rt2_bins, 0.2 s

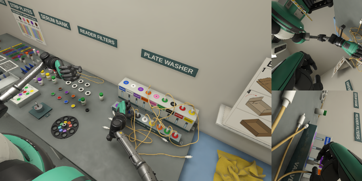R 554 -52 69, 83 -34 -45, 41 91 7, 10, tips 18 28 108, 18 62 107, 6 44 72, -10 41 64, -22 40 58. L 463 188 278, 54 -84 10, 84 54 0, 6, tips 17 -32 106, 18 -62 108, 6 -44 74, -10 -40 66, -21 -39 59. Base. Camera 77 -306 754, 63 32 -70, 51 -86 7

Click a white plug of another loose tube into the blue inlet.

0 118 133 140 121 131 128 226 128 128 128 128 128 128 128 128 129 128 128 129 128 128 128 128 128 128 128 128 128 239 128 128 128 128 128 128 128 128 128 128 128 128 128 128 128 128 128 128
